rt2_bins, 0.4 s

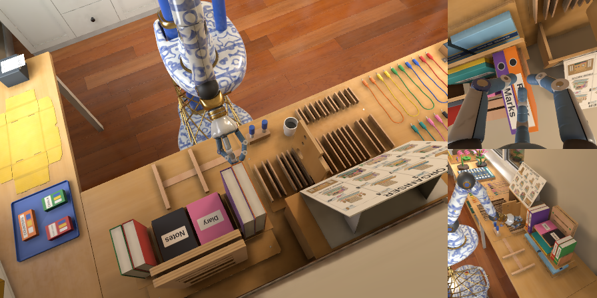R 558 -52 215, 85 0 -53, 40 67 63, 20, tips 0 -20 146, 15 9 145, -15 9 145. Base. Camera 929 -170 1129, -42 9 -90, 39 92 -9

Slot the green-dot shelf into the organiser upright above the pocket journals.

0 129 203 117 87 123 154 202 128 128 128 128 128 128 128 128 128 128 128 128
